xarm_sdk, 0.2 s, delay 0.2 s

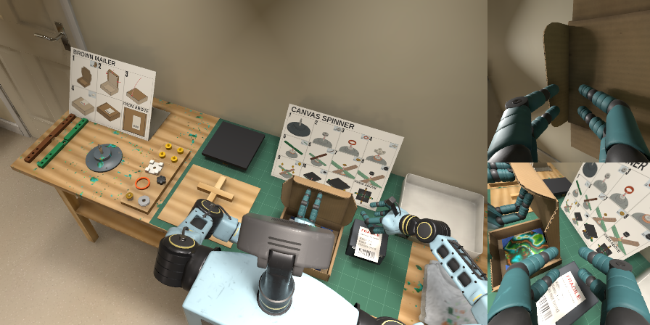R 540 -168 196, 40 67 -63, 89 -44 9, 28, tips 19 -22 131, 19 22 131, -19 22 131, -19 -22 131. L 511 17 225, 91 1 42, 42 1 -91, 27, tips 18 22 131, 19 -22 131, -19 -22 131, -19 22 131. Base. Camera -227 -53 1270, 58 25 -78, 40 -92 0
right.set_servo_cartesian([539.5, -167.7, 196.1, 171.5, -50.7, 70.1])
right.set_gripper_position(211)
right.move_thumb(18.9, -22.3, 130.9)
right.move_index(18.6, 21.7, 130.9)
right.move_middle(-18.6, 21.8, 130.6)
right.move_ring(-18.6, -21.9, 130.9)
left.set_servo_cartesian([511.2, 17.3, 224.9, -65.2, 0.3, -89.0])
left.set_gripper_position(208)
left.move_thumb(18.4, 21.9, 131.4)
left.move_index(18.6, -21.7, 131.0)
left.move_middle(-18.6, -21.6, 131.1)
left.move_ring(-18.6, 22.0, 131.3)
base.move(0.0, 0.0, 0.0)

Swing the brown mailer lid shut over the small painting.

right.set_servo_cartesian([539.6, -167.8, 196.1, 171.6, -50.8, 70.0])
right.set_gripper_position(212)
right.move_index(18.6, 21.8, 130.8)
right.move_middle(-18.6, 21.5, 130.7)
right.move_ring(-18.6, -21.8, 130.9)
left.set_servo_cartesian([474.1, 27.8, 249.5, -72.3, -2.3, -88.6])
left.move_thumb(18.5, 22.6, 131.3)
left.move_index(18.6, -22.0, 131.0)
left.move_middle(-18.6, -21.9, 131.2)
left.move_ring(-18.6, 22.2, 131.4)
base.move(0.1, 0.0, 0.0)
